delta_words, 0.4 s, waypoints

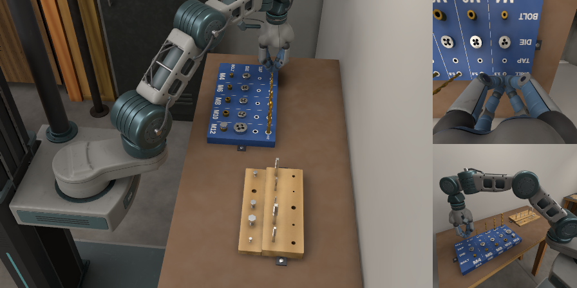R 154 905 1227, 0 100 0, 78 0 63, 0, tips 0 -9 158, 8 0 158, 0 8 159, -9 0 158. Base. Camera 980, -1 71 70, 100 2 0

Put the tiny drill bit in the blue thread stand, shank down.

R down 10t500510495i489499494m500482489r512500493
